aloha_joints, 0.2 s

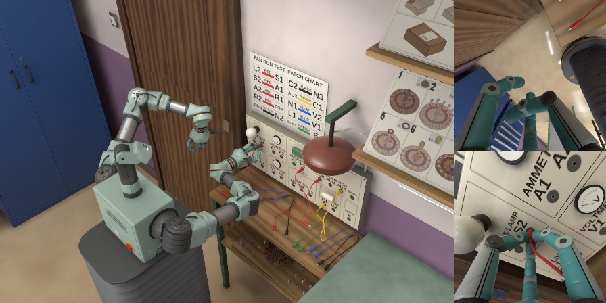R joints 73 2 -93 80 13 -99 -52, 705 52 220, 100 -6 0, 0 0 -100, 5, tips 0 -11 145, 11 6 145, -8 5 145. L joints 122 32 -123 99 -106 103 -66, 502 241 230, 2 26 -96, -3 -96 -26, 29, tips 0 -28 103, 17 -10 147, -17 -9 146. Torso joints 349. Base. Camera -462 -1127 1551, 50 60 -63, 73 -68 -7
[2.122, 0.552, -2.138, 1.735, -1.856, 1.793, -1.153, 0.20, 0.000, -0.028, 0.103, 0.017, -0.010, 0.147, -0.017, -0.009, 0.146, 1.266, 0.037, -1.628, 1.394, 0.225, -1.732, -0.916, 0.04, 0.000, -0.011, 0.145, 0.011, 0.006, 0.145, -0.008, 0.005, 0.145, 0.349, 0.000, 0.000, 0.000]

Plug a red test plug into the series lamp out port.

[2.119, 0.550, -2.139, 1.727, -1.855, 1.792, -1.158, 0.20, 0.000, -0.028, 0.103, 0.017, -0.010, 0.147, -0.017, -0.009, 0.146, 1.274, 0.032, -1.634, 1.362, 0.223, -1.704, -0.916, 0.12, 0.000, 0.009, 0.133, -0.017, -0.009, 0.125, 0.019, -0.010, 0.125, 0.349, 0.000, 0.000, 0.000]
